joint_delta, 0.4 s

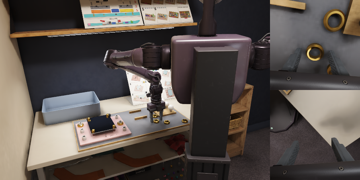R joints 95 38 -110 110 -73 -1 79, 427 -140 921, 0 0 -100, 99 -14 0, 69. L joints 79 54 -115 114 -60 -19 -2, 357 226 809, 0 0 -100, 53 -85 0, 57. Torso joints 773. Base. Camera -868 169 1459, 93 14 -34, 14 -99 -4

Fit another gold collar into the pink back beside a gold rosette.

L492496498493509495495460 B500500500
